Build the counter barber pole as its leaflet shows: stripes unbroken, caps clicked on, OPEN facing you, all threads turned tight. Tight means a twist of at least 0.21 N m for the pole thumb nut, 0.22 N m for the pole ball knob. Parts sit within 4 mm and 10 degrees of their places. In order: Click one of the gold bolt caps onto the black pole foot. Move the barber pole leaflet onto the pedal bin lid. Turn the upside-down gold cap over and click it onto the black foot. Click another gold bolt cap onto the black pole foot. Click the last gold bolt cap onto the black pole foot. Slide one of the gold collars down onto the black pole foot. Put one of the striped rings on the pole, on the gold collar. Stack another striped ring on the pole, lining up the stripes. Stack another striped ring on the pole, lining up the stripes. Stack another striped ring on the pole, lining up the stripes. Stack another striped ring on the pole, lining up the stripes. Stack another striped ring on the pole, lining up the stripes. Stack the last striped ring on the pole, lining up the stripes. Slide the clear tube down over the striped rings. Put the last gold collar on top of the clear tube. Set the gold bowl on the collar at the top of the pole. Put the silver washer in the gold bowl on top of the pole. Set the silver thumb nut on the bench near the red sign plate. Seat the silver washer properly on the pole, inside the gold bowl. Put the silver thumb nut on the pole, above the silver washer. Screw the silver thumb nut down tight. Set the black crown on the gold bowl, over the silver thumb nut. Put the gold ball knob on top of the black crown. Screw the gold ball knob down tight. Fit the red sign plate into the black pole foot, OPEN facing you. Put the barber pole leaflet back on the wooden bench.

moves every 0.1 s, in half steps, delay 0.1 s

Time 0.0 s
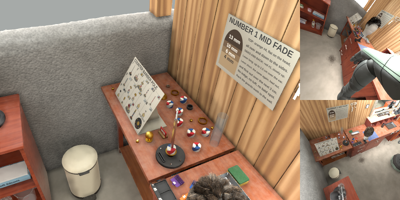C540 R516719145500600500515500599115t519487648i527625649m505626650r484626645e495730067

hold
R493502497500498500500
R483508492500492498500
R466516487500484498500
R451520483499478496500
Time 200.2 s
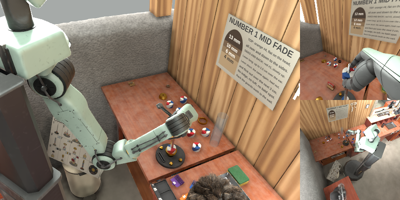C540 R542700450480584551577482561026t521524649i520584650m508555575r486552567e465711403

R500532500
R500530500
R500530500
R500530500
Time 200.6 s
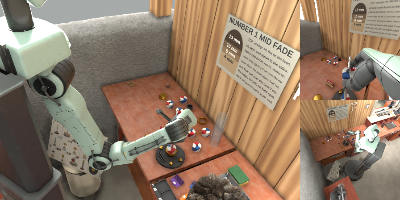C540 R542707450480584551577482561026t521524649i520584650m508555575r486552567e461712403

R500530500
R500530500
R500532500
R500532500
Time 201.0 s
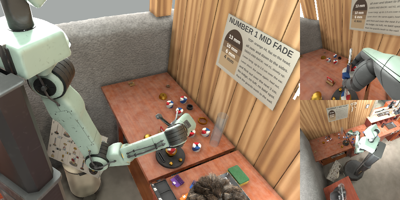C540 R542713450480584551577482561026t521524649i520584650m508555575r486552567e457713403

R500530500
R500530500
R500530500
R500532500
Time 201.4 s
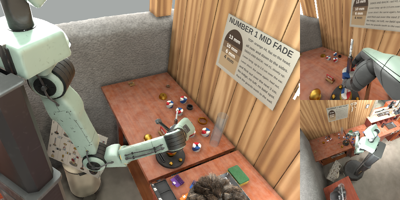C540 R542721450480584551577482561026t521524649i520584650m508555575r486552567e454714404

R500530500
R500530500t499511498
R500530500
R500532500
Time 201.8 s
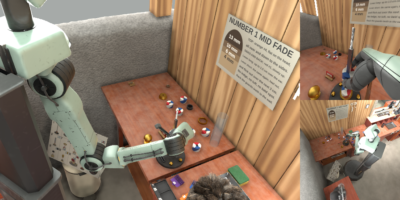C540 R542727450480584551577482561026t521524649i520584650m508555575r486552567e452714404

R500532500
R500530500
R500530500
R500530500
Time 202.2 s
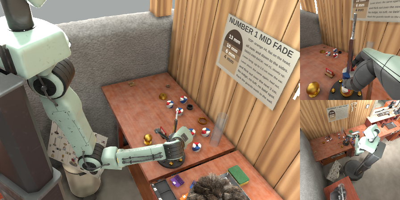C540 R542735450480584551577482561026t520524649i520584650m508555575r486552567e450715404

R500530500
R500532500
R500532500
R500530500
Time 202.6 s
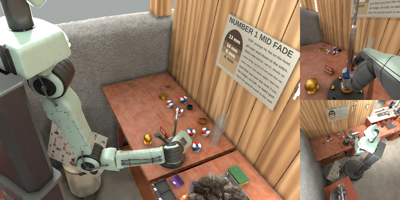C540 R542742450480584551577482561026t520524649i520584650m508555575r486552567e449715404

R500524500
R500518500
hold
hold
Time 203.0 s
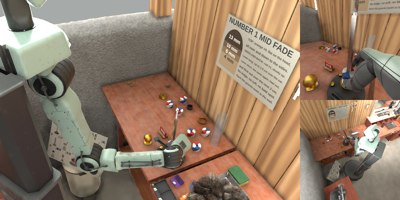C540 R542747450480584551577482561026t520524649i520584650m508555575r486552567e448715404

R500502500t501509499i501492499
Rt500503500i500497500
Rt500499500i500500499
Ri500500499
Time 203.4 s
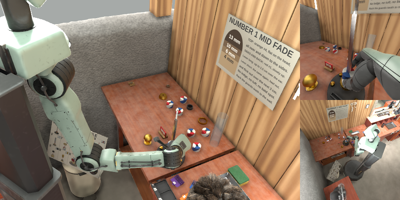C540 R542747449480584551578482561027t520524649i519585650m508555575r486552567e448715404

Rt499499500i500501500
Rt500499500
Rt500497500i500502500
Rt499494500i500506500m500499503r500499503
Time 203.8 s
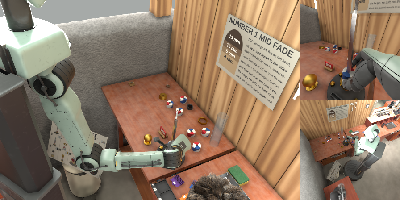C540 R542747450480584551578482561030t520521649i519587650m508555575r486552567e448715404

Rt499495500i500506500m500498508r500497507
Rt499498500i500505500m500498509r500497508
Rm500499509r500498507
Rt500501500m499500506r500500505
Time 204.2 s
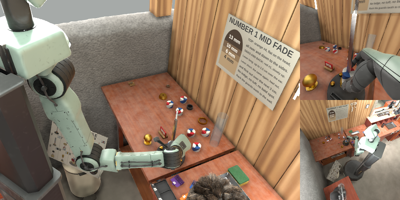C540 R542747450480584551578482561036t519517649i519594650m508552585r487548576e448715404

R500498500
R502486496m500500502r500500502
R506468492m500500501
R512448486
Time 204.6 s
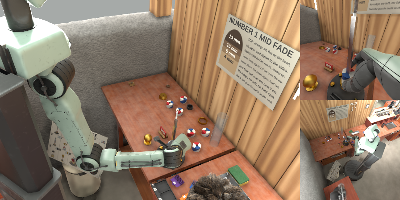C540 R543744449480584551578482560036t520518649i519594650m508552589r487548579e449715404

R515430484
R515414484500502500500
R513404485500504500500t500499500i500501500
R515388486500506500500
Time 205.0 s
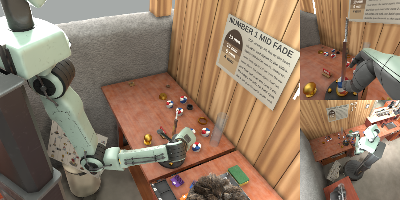C540 R546728445481584551578482559036t520518649i519594650m508552589r487548579e453714403

R515376486500508500500i500501500
R515370486500510500500t500499500
R516368491500510500500
R520370506499508501500
